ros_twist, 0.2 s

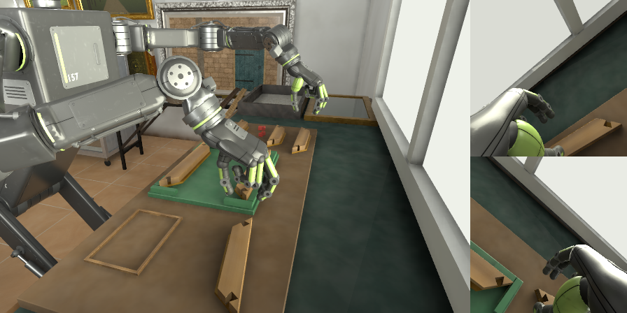R 602 -202 91, 0 1 -100, 99 10 1, 43, tips 15 18 124, 23 76 125, 6 76 125, -10 40 65, -21 38 59. L 664 248 129, 0 0 -100, -100 2 0, 43, tips 15 -18 124, 23 -76 125, 6 -76 125, -10 -40 66, -22 -39 59. Base. Camera 728 -652 368, -28 87 -41, 95 31 0

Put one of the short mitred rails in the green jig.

right_twist: {linear: {x: 0.039, y: -0.236, z: 0.000}, angular: {x: 0.00, y: 0.01, z: 0.17}}
right_gripper: {position: 0.043}
right_thumb: {thumb_x: 0.000, thumb_y: 0.000, thumb_z: 0.000}
right_index: {index_x: 0.000, index_y: 0.000, index_z: 0.000}
right_middle: {middle_x: 0.000, middle_y: 0.000, middle_z: 0.000}
right_ring: {ring_x: 0.000, ring_y: 0.000, ring_z: 0.000}
right_little: {little_x: -0.001, little_y: 0.005, little_z: 0.003}
left_twist: {linear: {x: 0.000, y: -0.002, z: 0.000}, angular: {x: 0.00, y: 0.00, z: 0.00}}
left_gripper: {position: 0.043}
left_thumb: {thumb_x: 0.000, thumb_y: 0.000, thumb_z: 0.000}
left_index: {index_x: 0.000, index_y: 0.000, index_z: 0.000}
left_middle: {middle_x: 0.000, middle_y: 0.000, middle_z: 0.000}
left_ring: {ring_x: 0.000, ring_y: 0.000, ring_z: 0.000}
left_little: {little_x: 0.000, little_y: 0.000, little_z: 0.000}
cmd_vel: {linear: {x: 0.000, y: 0.000}, angular: {z: 0.00}}
